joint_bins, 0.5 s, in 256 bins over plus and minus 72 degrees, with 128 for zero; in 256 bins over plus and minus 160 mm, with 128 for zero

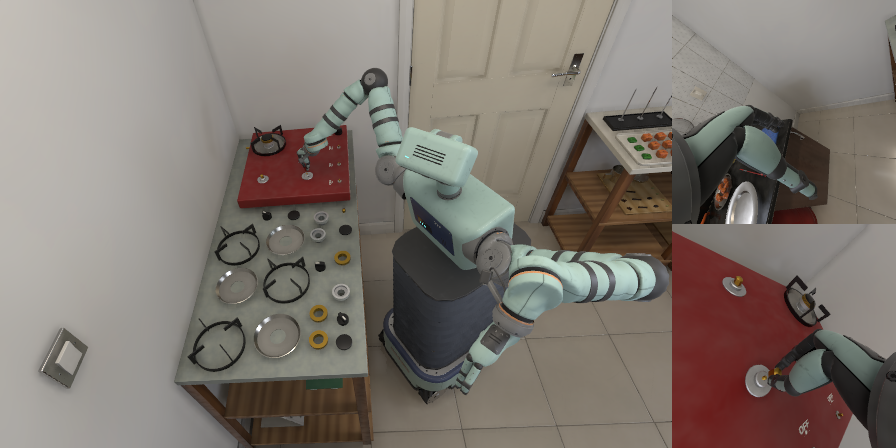R joints 50 144 -76 126 -125 57 -88, 268 -614 109, 0 0 -100, 11 -99 0, 2, tips 14 28 104, 13 49 106, 5 37 53. L joints 62 134 -19 106 144 -93 59, 400 427 385, 0 0 -100, -97 -25 0, 81, tips 13 10 103, 18 -89 104, 3 -90 105. Torso joints 155. Base. Camera 715 585 1118, -28 -62 -73, -86 50 -9

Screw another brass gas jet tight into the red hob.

127 123 124 128 120 125 137 0 128 128 128 128 128 128 128 128 128 128 128 128 128 128 128 128 255 128 128 128 128 128 128 128 128 128 128 128 128 128
